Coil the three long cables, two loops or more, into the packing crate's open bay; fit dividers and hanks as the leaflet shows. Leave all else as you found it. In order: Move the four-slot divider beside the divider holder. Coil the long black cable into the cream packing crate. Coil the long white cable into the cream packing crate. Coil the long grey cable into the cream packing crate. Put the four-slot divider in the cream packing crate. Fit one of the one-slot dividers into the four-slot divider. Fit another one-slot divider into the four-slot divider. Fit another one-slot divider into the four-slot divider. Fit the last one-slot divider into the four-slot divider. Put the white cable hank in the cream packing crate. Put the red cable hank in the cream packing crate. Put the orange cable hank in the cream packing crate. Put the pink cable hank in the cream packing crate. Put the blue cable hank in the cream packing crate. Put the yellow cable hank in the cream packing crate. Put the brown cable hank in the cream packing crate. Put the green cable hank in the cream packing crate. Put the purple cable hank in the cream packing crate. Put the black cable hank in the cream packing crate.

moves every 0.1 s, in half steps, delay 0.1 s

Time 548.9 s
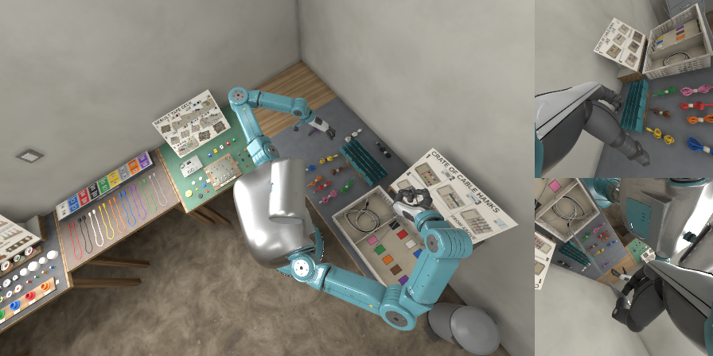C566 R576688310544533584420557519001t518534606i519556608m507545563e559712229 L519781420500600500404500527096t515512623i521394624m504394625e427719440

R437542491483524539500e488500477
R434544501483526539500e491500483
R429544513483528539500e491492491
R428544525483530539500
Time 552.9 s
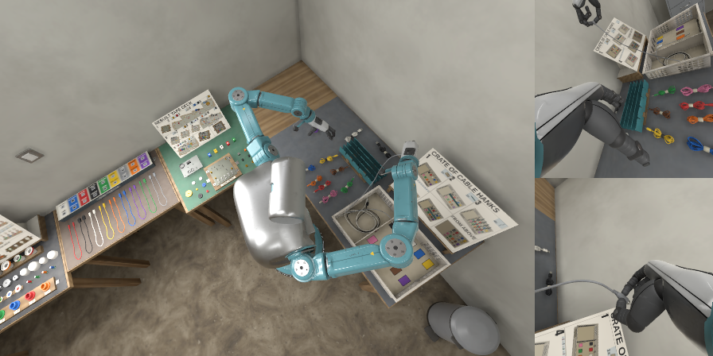C566 R612752369544588519527467591001t518534607i519556608m507545563e565714268 L519781421500600500404500527096t515512623i521394624m504394625e426719440

R597544401496534506500e505514466
R582542388497532508500
R567546377495530512500
R548548366495530516500
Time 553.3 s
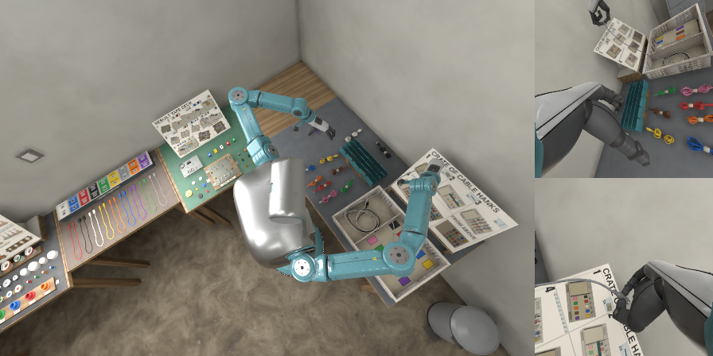C566 R632762348544590506549471582001t518534607i519556608m507545563e567718261 L519781421500600500404500527096t515512623i521394624m504394625e426719440

R532548363495530520500e497508430 Le498500500
R512550363494528525500e493504426
R496550366494528527500e488506425
R478554369494528531500e486508423
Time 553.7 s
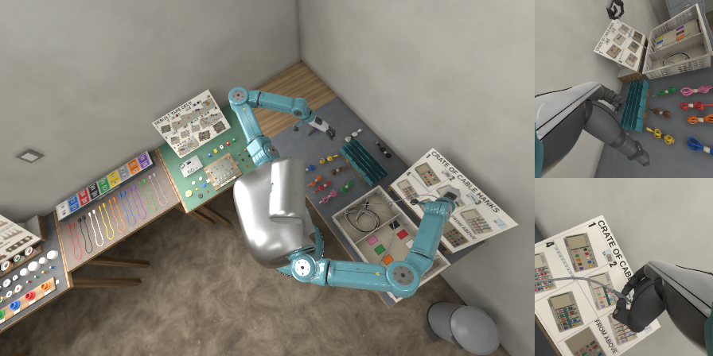C566 R640772319530595494569482570001t518534607i519556608m507545563e566721246 L519781420500600500404500527096t515512623i521394624m504394625e426719440

R465554374495528534500e483508429
R451554381495528536500e479508431
R440554390495530538500e475510436
R430552399495530542500e476510444
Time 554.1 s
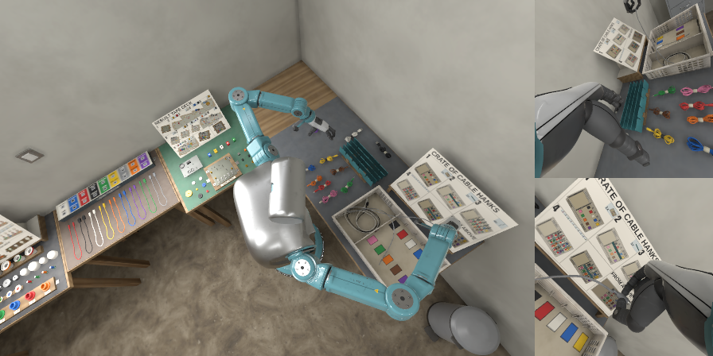C566 R634783295509599488582500557001t518534607i519556608m507545563e562723230 L519781420500600500404500527096t515512623i521394624m504394625e427719440

R423552405495532544500t501505498i501495497e476508450
R414554416493532547500
R404554425492534549500
R397552437492534551500
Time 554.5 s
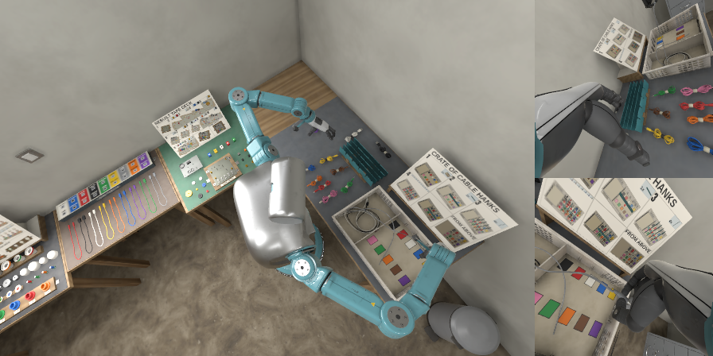C566 R617794273476596486589527536001t518534607i519556607m507545563e557725218 L519781420500600500404500527096t515512623i521394624m504394625e427719440

R392550450492536553500
R385546468488536553500e493512488
R383540485486536553500e500510498
R384536503484536551500e504514504
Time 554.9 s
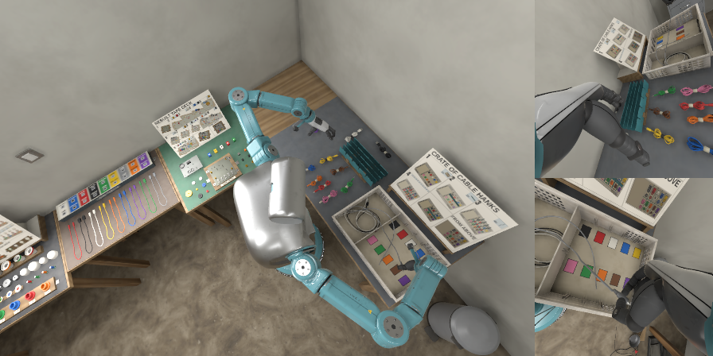C566 R590806260436577493576564508001t518534607i519556607m507545563e553729212 L519781420500600500404500527096t515512623i521394624m504394625e426719440

R387534514482538551500e509520509
R392528528480538550500e515520519
R399524540478536550500e518524525
R405520551477534548500e522538532
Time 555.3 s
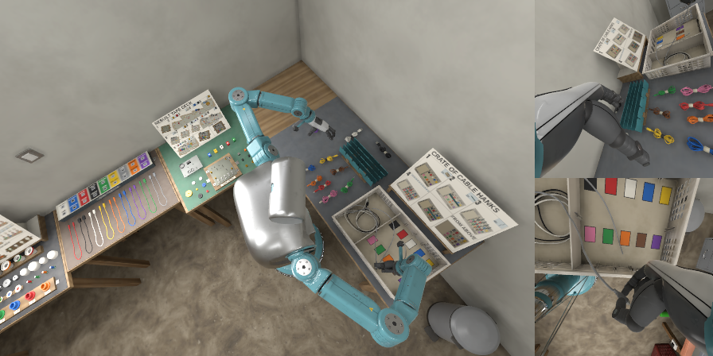C566 R568811261415552504551585484001t518534607i519556607m507545563e554733214 L519781420500600500404500527096t515512623i521394624m504394625e426719440

R414516558475534544500e521542535
R425512566475534542500e523540542
R435508573475534540500e524534548
R446506580475534536500e524532554
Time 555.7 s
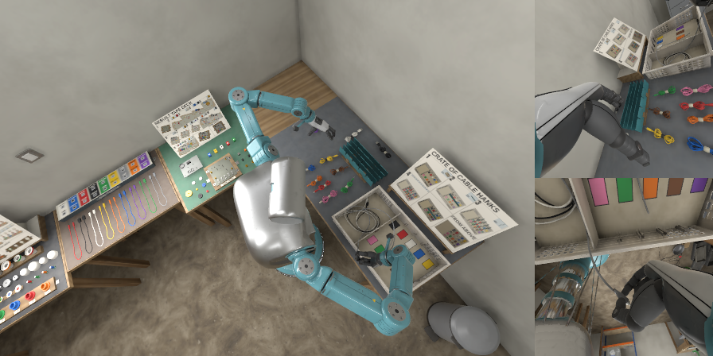C566 R546814275405520523509590457001t518534607i519556607m507545563e559741221 L519781420500600500404500527096t515512623i521394624m504394625e427719440

R458504587474532532500
R475502590474530530500e516542557
R489502593474530526500e510550555
R505502592476530524500
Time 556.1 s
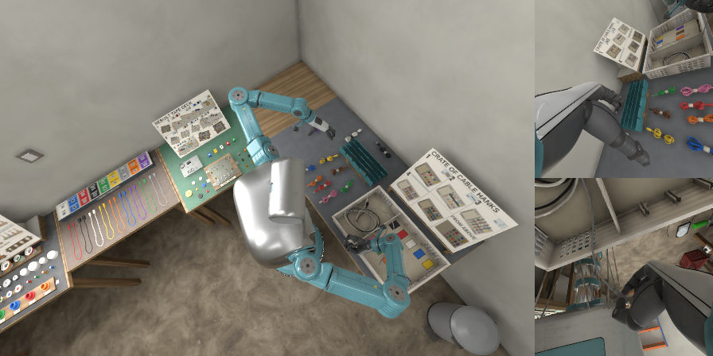C566 R537814291409505541479580444001t518534607i519556607m507545563e563748233 L519781421500600500404500527096t515512623i521394624m504394625e427719440

R517502591476530522500e504542558
R528502586475530518500e498544552
R536502580477528516500e496542550
R541504571477528514500e494538549
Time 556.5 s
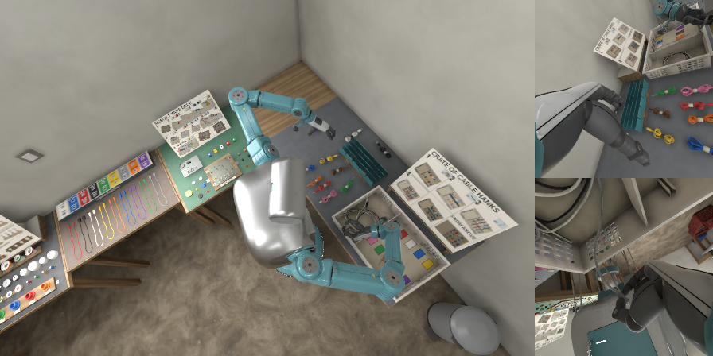C566 R540814314421500561451560437001t518534607i519556607m507545563e564758246 L519781421500600500404500527096t515512623i521394624m504394625e427719440

R543508565477528512500e491536545
R542510559477528508500e491530541
R542514553476526506500e489524539
R540516547476526504500e491518537
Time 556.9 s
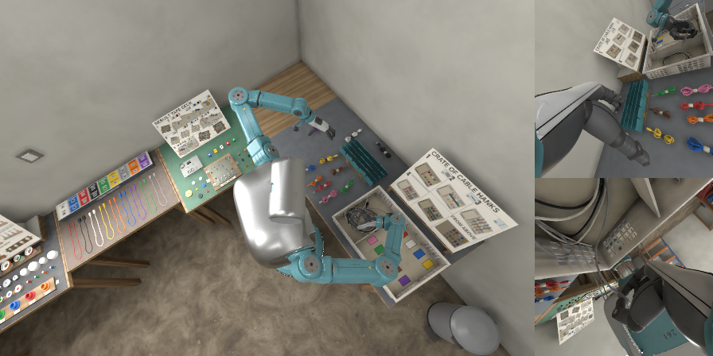C566 R549816329434505575434544439001t518534607i519556607m507545563e562765256 L519781421500600500404500527096t515512623i521394624m504394625e427719440

R535518546476526502500
R535522542478526500500
R535526536478526498500
R534530532476524496500
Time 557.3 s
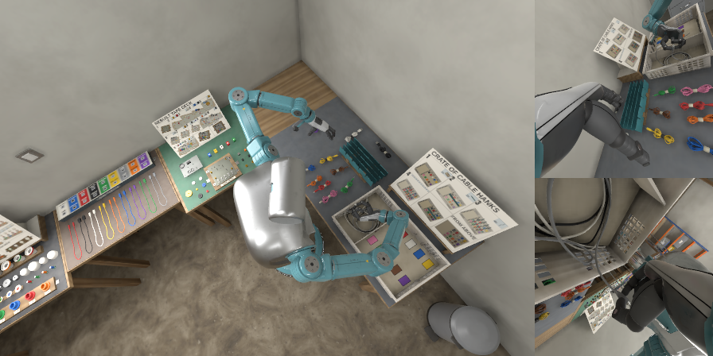C566 R558820339449518584423533446001t518534607i519556607m507545563e561768264 L519781421500600500404500527096t515512623i521394624m504394625e427719440

R534532528475524492500
R534536522475524490500
R533538516475524488500
R533540512475522486500
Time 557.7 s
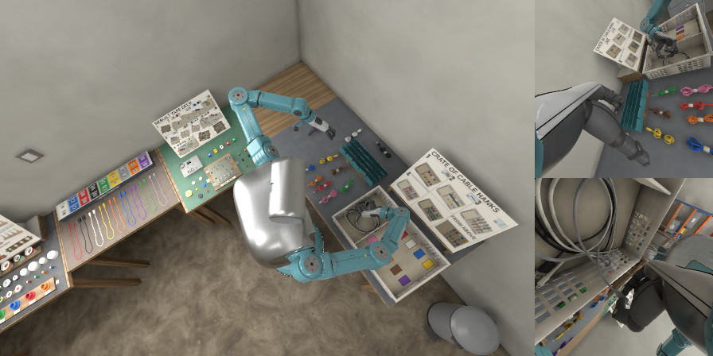C566 R566828345466536587415528455001t518534607i519556607m507545563e560768270 L519781421500600500404500527096t515512623i521394624m504394625e427719440

R531544508473520484500
R528546504473518482500
R526548502472516480500
R524550498474516478500
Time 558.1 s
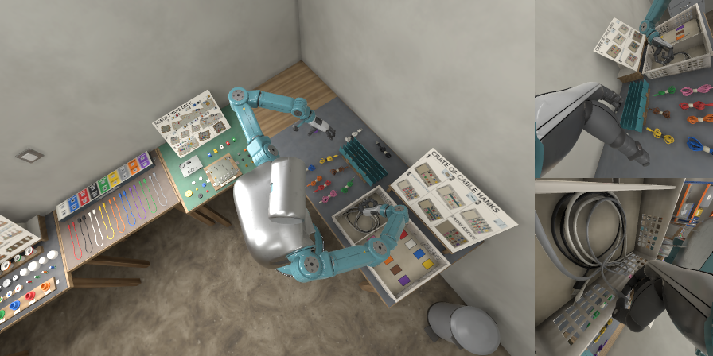C566 R572837347481553583412529462001t518534607i519556607m507545563e560768273 L519781420500600500404500527096t515512623i521394624m504394625e427719440

R522548496474514478500
R514530497483508485500
hold
R500502500
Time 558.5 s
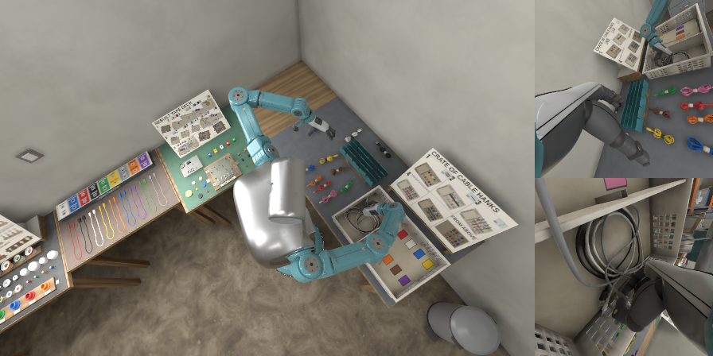C566 R578847346499569572414536465001t518534607i519556607m507545563e559767276 L519781421500600500404500527096t515512623i521394624m504394625e427719440

hold
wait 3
R498502498
hold
hold
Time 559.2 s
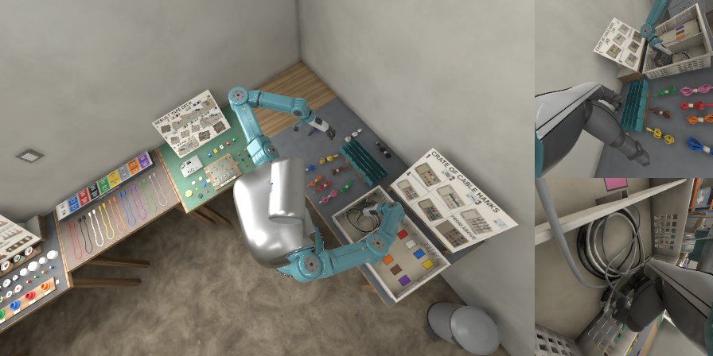C566 R578848346500569572414536465001t518534607i519556607m507545563e559767276 L519781421500600500404500527096t515512623i521394624m504394625e427719440

hold
R494482500513494511500
R486462499526484524500
R473436494541474533500
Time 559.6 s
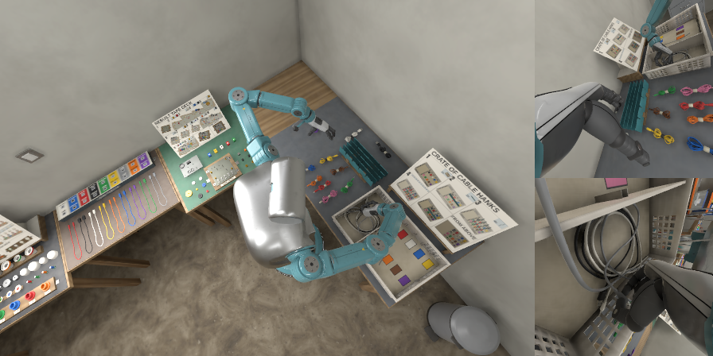C566 R576845346494565576413534464001t518534607i519556607m507545563e559768276 L519781421500600500404500527096t515512623i521394624m504394625e427719440

R461416489551464534500
R454414475554456528500
R447420462556450520500
R444434446555444510500
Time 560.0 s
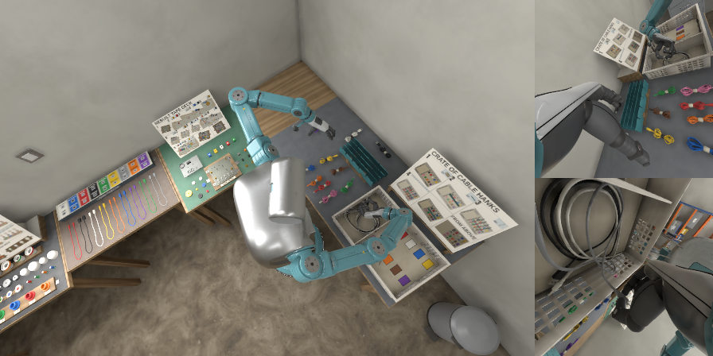C566 R568830344464535586416529454001t518534607i519556607m507545563e558770274 L519781421500600500404500527096t515512623i521394624m504394625e427719440

R441448432554442500500
R440460418551442488500
R443466406551444478500e517474408
R458468397548444470500e517458404
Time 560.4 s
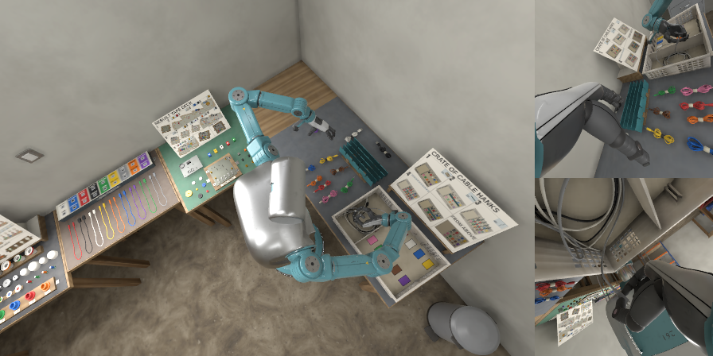C566 R553816327427502568443554438001t518534607i519556607m507545563e560769262 L519781421500600500404500527096t515512623i521394624m504394625e427719440

R476470391544446465500e511454407
R502482396541448459500
R525490404541450453500
R546494418538452449500
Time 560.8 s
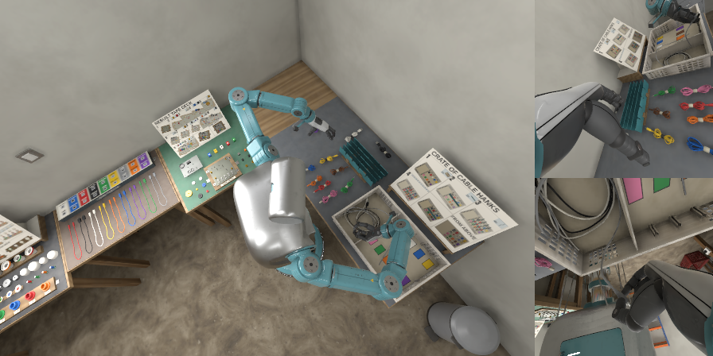C566 R550811303408508537485583446001t518534607i519556607m507545563e563761242 L519781420500600500404500527096t515512623i521394624m504394625e426719440

R561494431536454447500
R572494445532454446500
R579492454530454444500
R584486466526454442500
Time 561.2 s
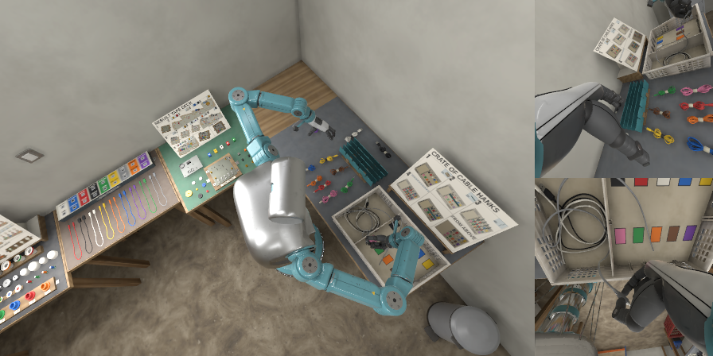C566 R561811290407534514529591469001t518534607i519556607m507545563e561753230 L519781421500600500404500527096t515512623i521394624m504394625e426719440

R587482478524454440500
R592470493520454440500
R595458505518456439500
R594446523515456437500
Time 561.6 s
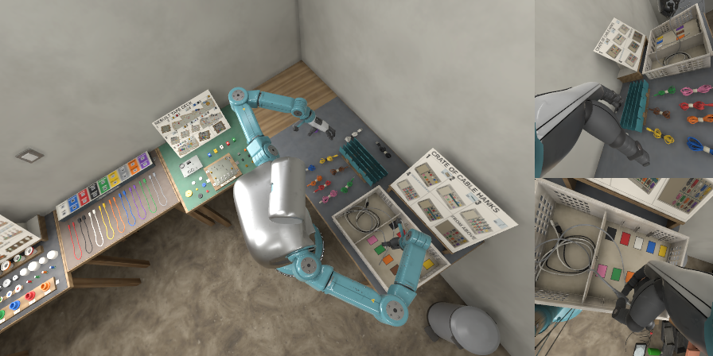C566 R584807284433574493574568506001t518534607i519556607m507545563e560746224 L519781420500600500404500527096t515512623i521394624m504394625e426719440

R589438542513456437500
R585432562509456437500
R578428575507456437500e516474529
R568426585508458441500e516474533
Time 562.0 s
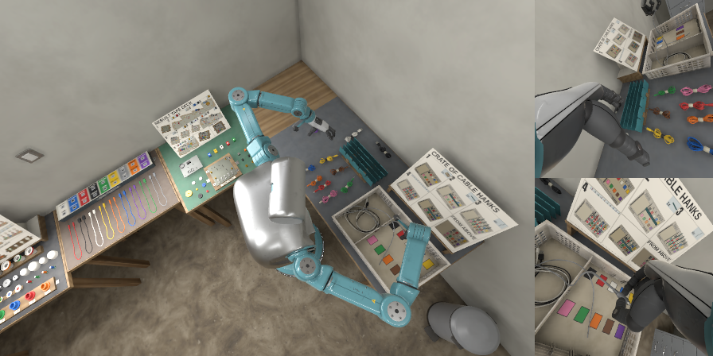C566 R602796292471595486588532534001t518534607i519556607m507545563e561741225 L519781420500600500404500527096t515512623i521394624m504394625e427719440

R557426596508460445500
R542428605506462451500
R526430614507462455500t500505497i501496498
R509434618507464461500
